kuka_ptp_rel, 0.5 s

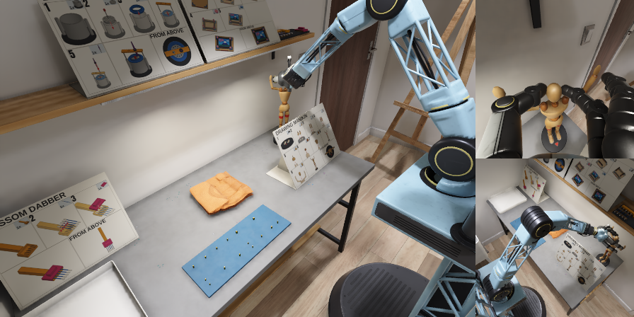R joints 2 33 2 103 63 -41 50, 919 -166 383, 73 -58 -36, -63 -77 -3, 24, tips 0 -26 175, 30 94 176, 0 21 178, -30 94 177. Torso joints 517. Base. Camera -63 919 880, 66 -49 -57, -63 -78 -6

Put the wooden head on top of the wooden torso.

PTP_REL {A1 0.18, A2 0.68, A3 -0.10, A4 0.19, A5 -1.44, A6 -0.60, A7 1.24}
GRIP(9.1)
